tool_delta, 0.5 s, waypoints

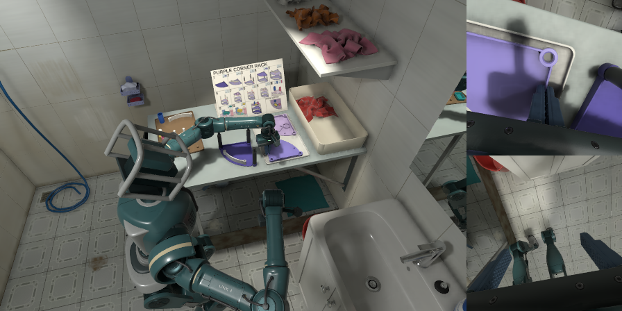R 78 983 517, 0 100 0, 20 0 -98, 110. L 112 1142 1058, 1 100 0, -97 1 -22, 2. Base. Camera 1165, -4 74 67, 100 6 0

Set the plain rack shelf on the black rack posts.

R500500500 L492514361499500446498 B500500500
